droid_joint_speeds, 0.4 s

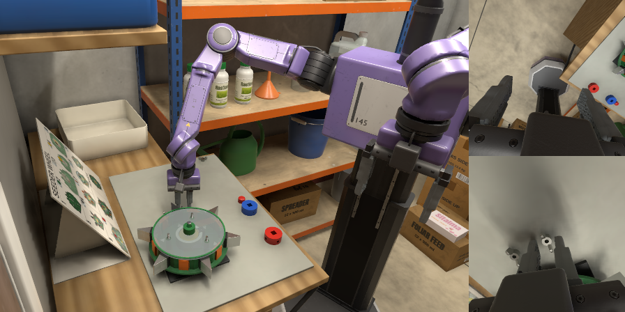R joints 122 60 14 98 90 49 -39, 435 -438 45, 0 0 -100, -74 67 0, 23. L joints 156 -2 18 83 20 -88 44, 525 124 422, 0 0 -100, 0 -100 0, 94. Torso joints 828. Base. Camera 1067 184 770, -70 -49 -52, -61 79 7

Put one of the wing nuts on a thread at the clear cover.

[-0.14, -0.03, 0.06, -0.07, 0.03, -0.07, 0.01, 0.75, 0.00, 0.00, 0.00, 0.00, 0.00, 0.00, 0.00, 0.00, 0.000, 0.000, 0.000, 0.000]
